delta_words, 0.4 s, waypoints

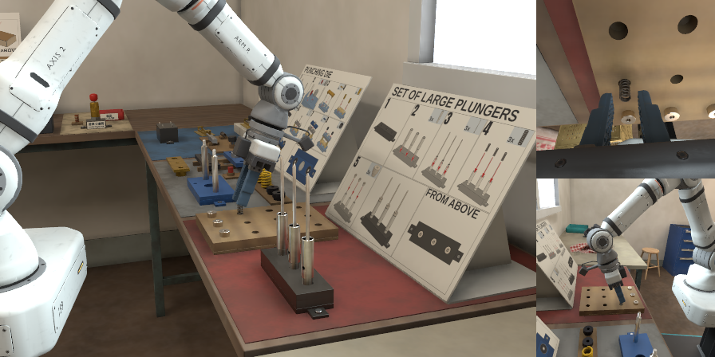R -59 342 1130, -36 92 -11, 29 0 -96, 24. Camera 392, 0 26 97, 100 2 0

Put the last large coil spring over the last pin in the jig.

R down 11 tipaway 0
